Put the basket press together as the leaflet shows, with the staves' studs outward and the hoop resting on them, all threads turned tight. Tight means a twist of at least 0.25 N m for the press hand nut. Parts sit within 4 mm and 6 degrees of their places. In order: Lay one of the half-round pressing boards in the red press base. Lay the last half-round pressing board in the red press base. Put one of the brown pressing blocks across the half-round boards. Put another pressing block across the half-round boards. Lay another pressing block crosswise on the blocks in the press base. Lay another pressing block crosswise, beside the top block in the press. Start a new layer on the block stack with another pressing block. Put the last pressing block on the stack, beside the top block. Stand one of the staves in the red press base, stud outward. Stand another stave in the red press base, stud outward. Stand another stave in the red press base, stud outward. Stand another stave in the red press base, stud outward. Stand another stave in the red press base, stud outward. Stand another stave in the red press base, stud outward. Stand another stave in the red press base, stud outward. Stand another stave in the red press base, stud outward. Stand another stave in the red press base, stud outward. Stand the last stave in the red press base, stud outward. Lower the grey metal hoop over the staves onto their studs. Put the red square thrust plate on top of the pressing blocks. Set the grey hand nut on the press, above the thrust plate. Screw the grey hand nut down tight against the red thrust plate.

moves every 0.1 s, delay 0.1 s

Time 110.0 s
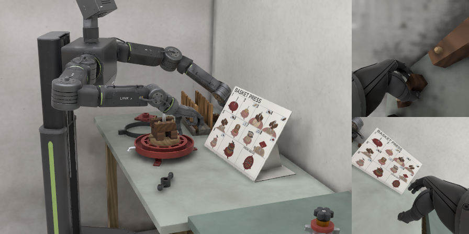C517 R517654697522596517592474530059t512504605i520575605m506575606r491534555l482533550e415612659 L565704880474593527428500431037t512485605i520436605m505436606r491466556l482468550e495625870

Lt500494500i500506500m500506500
Lt500494500i500505500m500506500
Lt500498499i500501500m500502499
Lt501488497i499504499m500505498r500500499l500499499
Lt502479493i499508497m500509496r500500497l500500498
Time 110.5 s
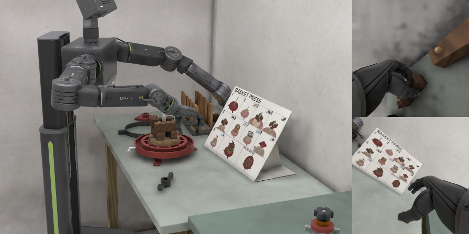C517 R517654697522596517592474530059t512504605i520575605m506575606r491534555l482533550e415612659 L565704880474593527428500431025t512480605i520442606m505443606r491466556l482468550e495625870

Lt503474491i498512497m499512495l501500498
Lt503476491l501500498
L499496501t502476491i498512496m499513495r500500498l501500498
L499490501i499513496r500500498
L498479500500503500500r500500498l500500498
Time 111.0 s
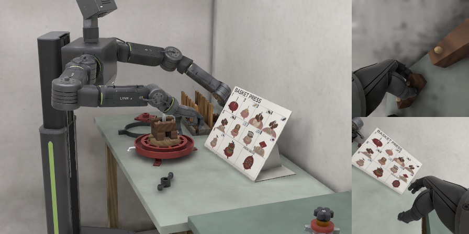C517 R517654697521596517592474530059t512504605i520575605m506575606r491534555l482533550e415612659 L565704880474593527428500431023t513477604i519442605m505443605r491466552l483467547e495625870

L497468497500508500500e497473517
L494457493500514500500r500500498l500500498
L491449489500519500500
L487446484500522500500r500499498l500499498
L484447481500524500500
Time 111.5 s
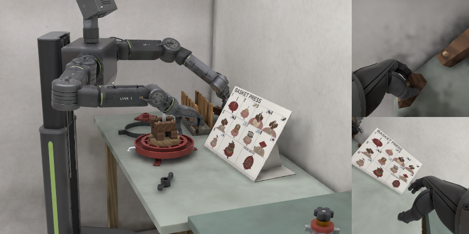C517 R517654697521596517592474530059t512504605i520575605m506575606r491534555l482533550e415612659 L565691879478593530420500441022t512478604i520442605m505443605r492467550l482467545e492614878

L481451478500524500500
L480454476500524501500e479471524
L479458475500524501500r500499499l500499499
L478461475500525501500
L476464474500525501500
